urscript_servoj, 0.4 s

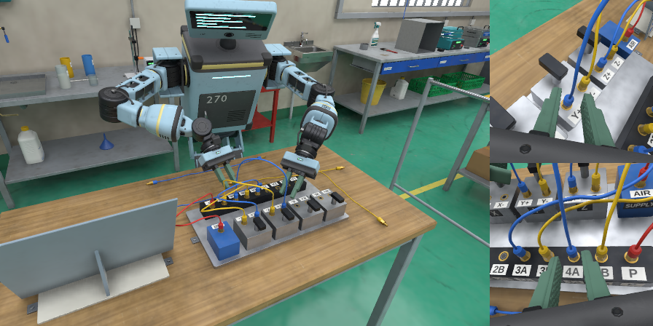R joints 110 46 -100 113 -145 51 69, 599 -147 95, 72 26 -64, 34 -94 0, 25. L joints 107 14 -88 55 -82 38 -19, 733 -4 122, 47 -61 -64, -79 -61 0, 25. Torso joints 431. Base. Camera 1397 -419 696, -79 32 -52, 35 94 4
servoj([1.9149, 0.7983, -1.7480, 1.9677, -2.5274, 0.8930, 1.2092]) # right
rq_move(196) # right
servoj([1.8704, 0.2393, -1.5365, 0.9568, -1.4225, 0.6573, -0.3236]) # left
rq_move(196) # left
set_torso([0.431])
set_base([0.000, 0.000, 0.0000])

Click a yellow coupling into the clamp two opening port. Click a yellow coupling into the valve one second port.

servoj([2.0780, 0.8314, -1.7798, 2.1344, -2.2638, 1.0498, 1.0412]) # right
servoj([2.0287, 0.3375, -1.5129, 1.1093, -1.4151, 0.7860, -0.2028]) # left
set_torso([0.430])
set_base([0.000, 0.000, -0.0001])
